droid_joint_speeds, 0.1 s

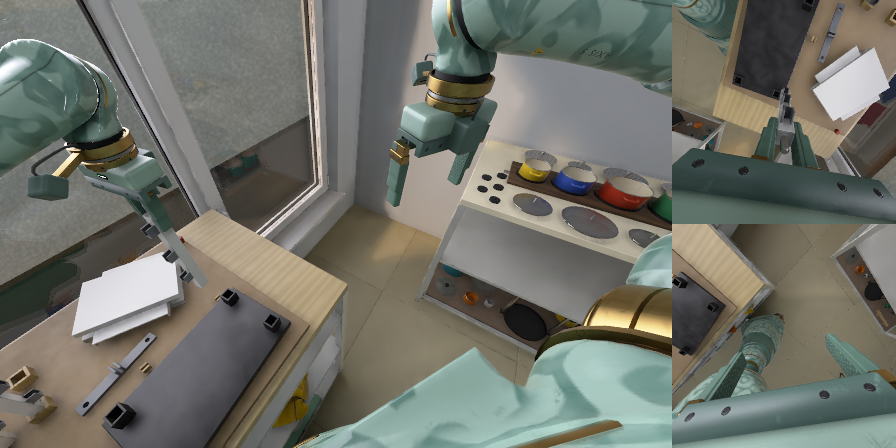R joints 136 68 -110 126 156 -120 98, 324 -298 411, 0 0 -100, 0 -100 0, 110. L joints 89 20 -71 79 134 -135 -120, 515 106 341, 0 0 -100, 74 68 -1, 20. Torso joints 450. Base. Head -26 45. Camera 107 -36 640, 63 -31 -71, -44 -90 0

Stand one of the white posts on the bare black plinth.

[-0.01, 0.00, 0.00, -0.01, 0.00, 0.00, -0.01, 0.00, -0.09, -0.23, 0.05, -0.13, -0.11, -0.03, -0.28, 0.99, 0.000, 0.000, 0.000, 0.00, 0.00, 0.00]
